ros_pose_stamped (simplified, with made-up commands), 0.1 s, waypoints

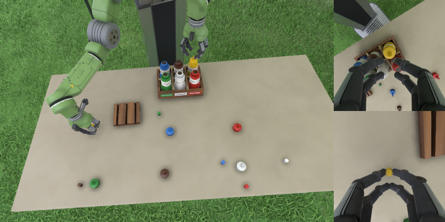R 440 -533 806, 0 0 -100, 42 91 0, 10, tips 19 -13 146, 18 13 146, -18 6 146, -18 -6 146. L 315 19 978, -1 0 -100, 71 70 -1, 23, tips 19 20 147, 18 -20 147, -18 -20 146, -18 20 146. Base. Camera 883 -261 1595, -46 10 -88, 32 95 -5
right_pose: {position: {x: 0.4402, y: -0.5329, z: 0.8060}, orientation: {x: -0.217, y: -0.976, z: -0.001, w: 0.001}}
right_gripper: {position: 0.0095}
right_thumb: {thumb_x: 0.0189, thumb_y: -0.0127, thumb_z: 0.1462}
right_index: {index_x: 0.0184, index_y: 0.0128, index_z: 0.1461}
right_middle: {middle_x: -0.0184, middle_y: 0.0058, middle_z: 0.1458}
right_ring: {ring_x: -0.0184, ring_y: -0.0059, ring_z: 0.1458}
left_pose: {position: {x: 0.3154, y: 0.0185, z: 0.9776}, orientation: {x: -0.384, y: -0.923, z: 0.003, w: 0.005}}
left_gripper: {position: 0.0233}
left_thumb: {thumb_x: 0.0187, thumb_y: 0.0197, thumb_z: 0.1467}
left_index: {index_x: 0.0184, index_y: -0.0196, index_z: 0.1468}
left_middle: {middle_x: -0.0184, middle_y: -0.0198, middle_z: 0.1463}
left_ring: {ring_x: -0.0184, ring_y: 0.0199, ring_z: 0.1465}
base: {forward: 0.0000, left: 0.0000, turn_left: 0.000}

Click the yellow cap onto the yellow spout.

right_pose: {position: {x: 0.4391, y: -0.5327, z: 0.8066}, orientation: {x: -0.219, y: -0.976, z: -0.001, w: 0.000}}
right_gripper: {position: 0.0000}
right_thumb: {thumb_x: 0.0189, thumb_y: -0.0060, thumb_z: 0.1437}
right_index: {index_x: 0.0184, index_y: 0.0032, index_z: 0.1424}
right_middle: {middle_x: -0.0184, middle_y: -0.0020, middle_z: 0.1420}
right_ring: {ring_x: -0.0184, ring_y: 0.0019, ring_z: 0.1420}
left_pose: {position: {x: 0.3139, y: 0.0188, z: 0.9767}, orientation: {x: -0.385, y: -0.923, z: -0.002, w: 0.001}}
left_gripper: {position: 0.0237}
left_thumb: {thumb_x: 0.0183, thumb_y: 0.0194, thumb_z: 0.1466}
left_index: {index_x: 0.0184, index_y: -0.0199, index_z: 0.1469}
left_middle: {middle_x: -0.0184, middle_y: -0.0200, middle_z: 0.1462}
left_ring: {ring_x: -0.0184, ring_y: 0.0192, ring_z: 0.1465}
base: {forward: 0.0001, left: -0.0002, turn_left: 0.000}
